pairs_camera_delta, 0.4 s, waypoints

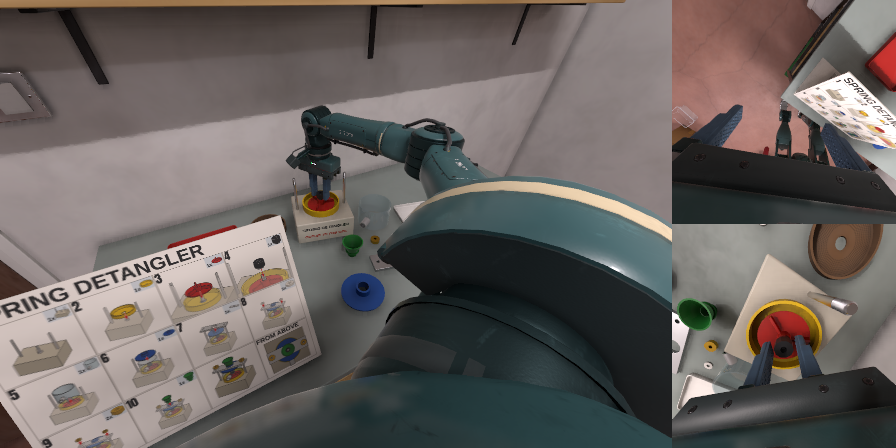R -46 -91 750, 0 75 66, -85 -35 40, 31. L -482 114 113, 0 75 66, 63 -52 58, 110. Base. Head -51 41. Camera 551, 0 -75 -66

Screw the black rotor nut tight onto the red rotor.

R: position x=+0 y=+0 z=+0 rotation rx=+0.3 ry=-38.2 rz=-33.2 | L: position x=+0 y=+0 z=+0 | base forward=+0 left=+0 turn_left=+0.0 | head pan=+0.2 tilt=-0.1
